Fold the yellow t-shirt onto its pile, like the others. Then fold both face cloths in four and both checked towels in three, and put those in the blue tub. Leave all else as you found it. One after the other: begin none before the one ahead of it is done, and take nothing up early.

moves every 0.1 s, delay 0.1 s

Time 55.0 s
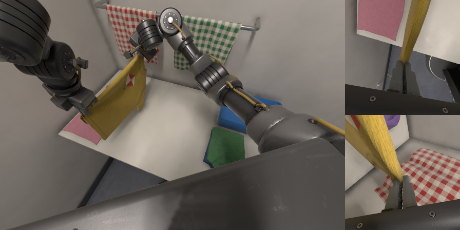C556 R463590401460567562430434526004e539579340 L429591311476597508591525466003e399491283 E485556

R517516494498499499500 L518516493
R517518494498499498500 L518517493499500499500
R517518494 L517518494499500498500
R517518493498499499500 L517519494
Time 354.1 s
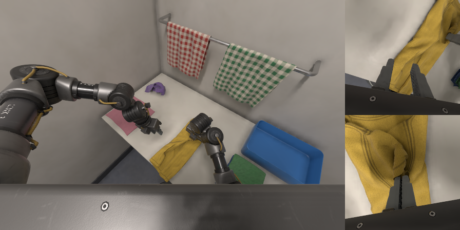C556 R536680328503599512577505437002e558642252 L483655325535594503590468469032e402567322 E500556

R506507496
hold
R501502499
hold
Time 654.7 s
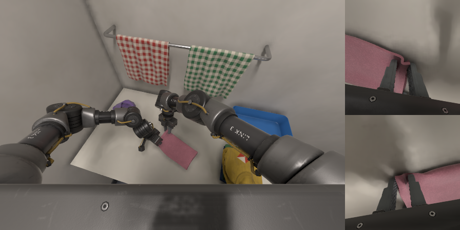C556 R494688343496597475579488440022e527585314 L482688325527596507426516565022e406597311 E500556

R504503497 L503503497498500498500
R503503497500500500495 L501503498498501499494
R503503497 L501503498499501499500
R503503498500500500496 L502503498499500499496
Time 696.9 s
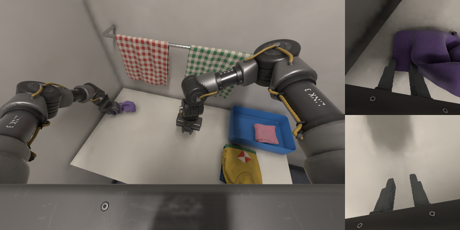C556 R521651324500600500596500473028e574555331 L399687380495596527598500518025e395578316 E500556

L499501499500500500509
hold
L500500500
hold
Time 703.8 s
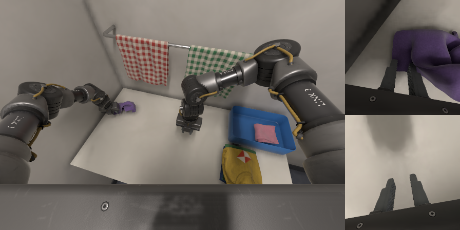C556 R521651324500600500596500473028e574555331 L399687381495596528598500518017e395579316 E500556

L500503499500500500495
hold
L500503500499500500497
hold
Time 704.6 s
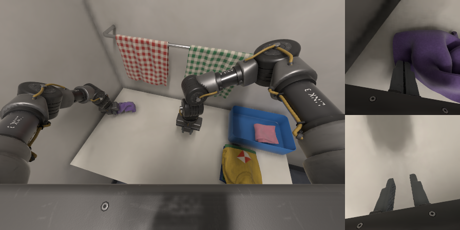C556 R521651324500600500596500473028e574555331 L399687380495596528598500518001e395579316 E500556

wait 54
L500501500
L500499499
L500497499
L500493500
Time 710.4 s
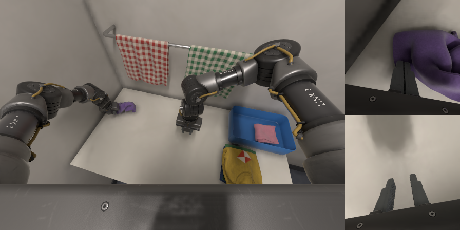C556 R521651324500600500596500473028e575555331 L399687380495596527598500518001e395578315 E500556

L501490500
L501489500
L501491500
L501492500
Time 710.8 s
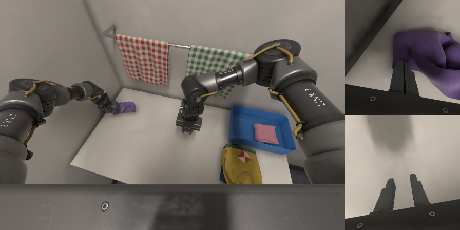C556 R521651324500600500596500473028e574555331 L400683380495596527598500518001e392575315 E500556

L501494500
L500495500
hold
hold
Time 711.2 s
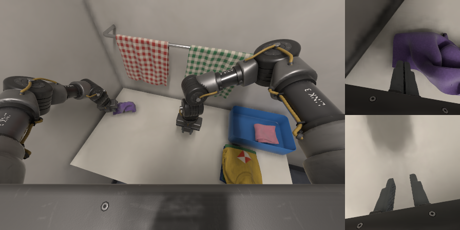C556 R521651324500600500596500473028e575555331 L400680380495596528598500518001e392573315 E500556

hold
L500507499
L500513499
L500515499
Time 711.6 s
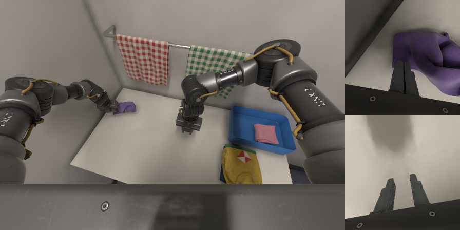C556 R521651324500600500596500473028e574555331 L400683380495596527598500518001e393575315 E500556

L500513500
L500509500
hold
hold
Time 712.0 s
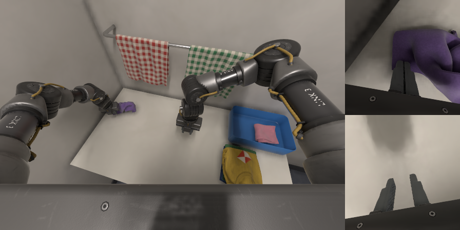C556 R521651324500600500596500473028e574555331 L400687380495596527598500518001e395578315 E500556

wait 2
L500501499
hold
L500501499
L501502495
L502501489
L502501486
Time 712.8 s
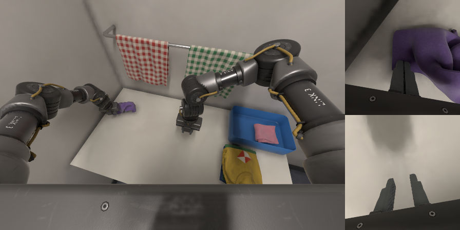C556 R521651324500600500596500473028e574555331 L400687378495596528598500518001e393578314 E500556

L501501486499500500500
L502501487
L502502487
L502501487
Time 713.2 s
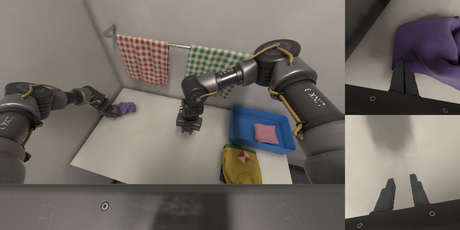C556 R521651324500600500596500473028e574555331 L401687373495596527598500518001e389576312 E500556

L501501486
L501501487
L502501487
L502501487
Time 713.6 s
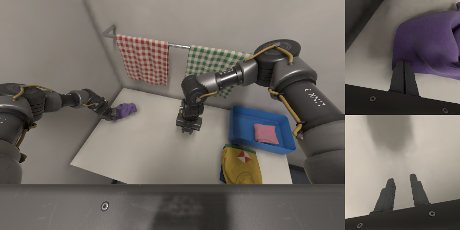C556 R521651324500600500596500473028e574555331 L402687367495596527598500518001e385575310 E500556

L502501487
L502501486
L502501487
L501501492
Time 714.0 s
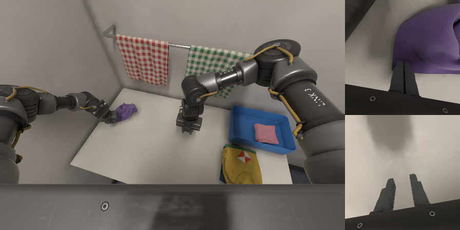C556 R521651324500600500596500473028e574555331 L403687361495596527598500518001e381575308 E500556

hold
hold
hold
hold
L499498500
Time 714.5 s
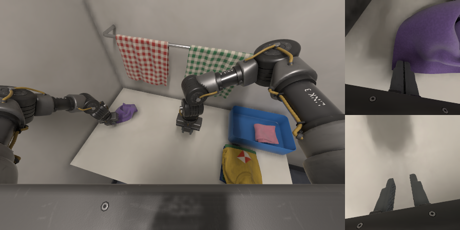C556 R521651324500600500596500473028e574555331 L403687360495596527598500518001e381575307 E500556

L499495500500500500506
L499491501
L500487501499500500516
L500484500496501500500
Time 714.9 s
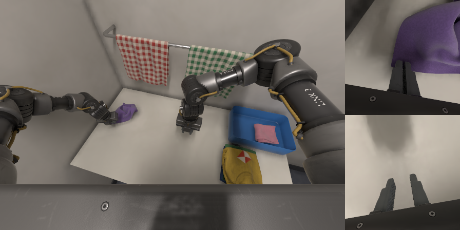C556 R521651324500600500596500473028e575555331 L403685360495596527598500518010e380572307 E500556

L498483501494501499511
L497484501493501499500
L497486501493502499505
L497490501494502499500
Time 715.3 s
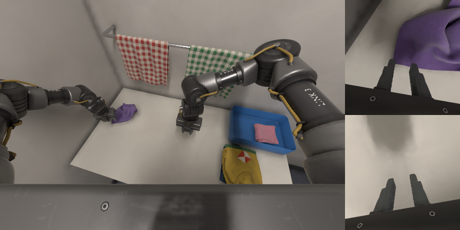C556 R521651324500600500596500473028e574555331 L402678360497598518599500516033e380567309 E500556

L497493501496501500500
L498496500
hold
hold
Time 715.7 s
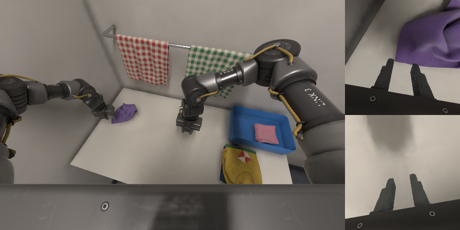C556 R521651324500600500596500473028e574555331 L401675361497599514599501515033e381566310 E500556

hold
L500503500500500499500
L500506500
L499510501501500499500
L499512501501500498500
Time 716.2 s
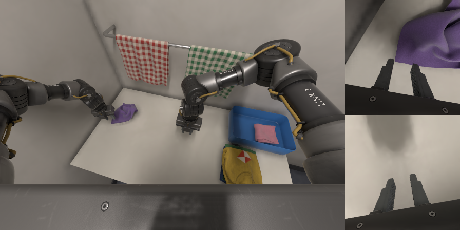C556 R521651324500600500596500473028e574555331 L401677361498599514599499515033e381568310 E500556

L499514501501500498500
L499516501501500498500
L500516500501500498500
L499513501501500498500
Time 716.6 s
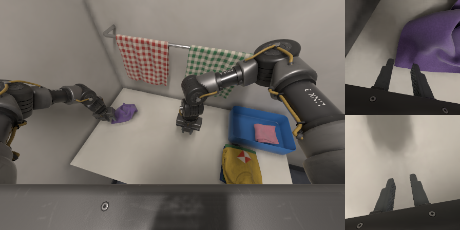C556 R521651324500600500596500473028e575555331 L401683361501599515599496515033e382573309 E500556

L500510501501500498500
L500507500
L500504500501500499500
hold
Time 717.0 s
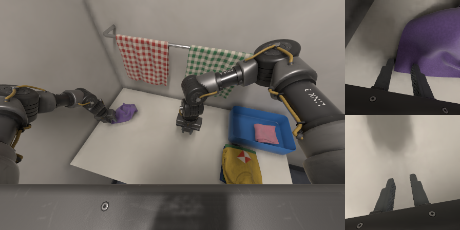C556 R521651324500600500596500473028e575555331 L400687362504599516599494515033e383575308 E500556

hold
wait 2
L500501500
L500502500
L500503500
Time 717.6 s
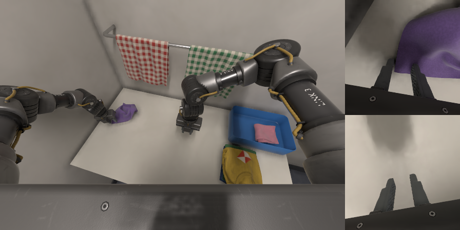C556 R521651324500600500596500473028e574555331 L400688362504599517599493515033e383575308 E500556

hold
hold
L500503500500500500496
L501503500
L502503500500500499490
